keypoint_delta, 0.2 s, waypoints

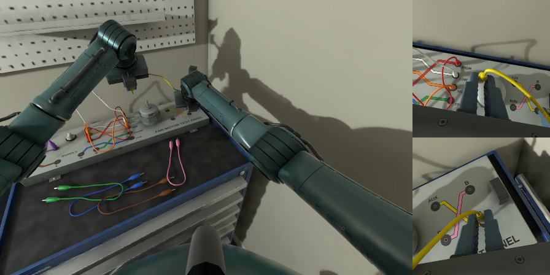R -69 393 599, -16 76 63, 97 0 25, 10. L -249 278 545, -27 80 54, 90 0 43, 10. Base. Head 0 43. Camera 1426, 0 68 73, 100 0 0

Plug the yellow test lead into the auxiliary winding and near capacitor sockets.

R500501500510499503491499498 L500500500491500495509500504 B500500500
